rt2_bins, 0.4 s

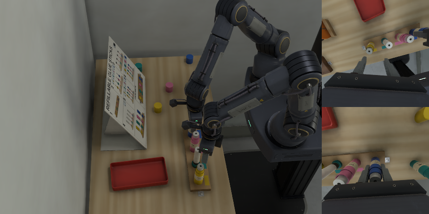R 411 42 79, 0 0 -100, -1 -100 0, 32. L 393 249 182, 0 0 -100, -39 -92 0, 52. Base. Camera 636 1059 1430, -6 -64 -77, -100 8 1

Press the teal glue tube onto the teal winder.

0 128 128 130 128 128 128 134 128 128 128 128 128 128 134 128 128 128
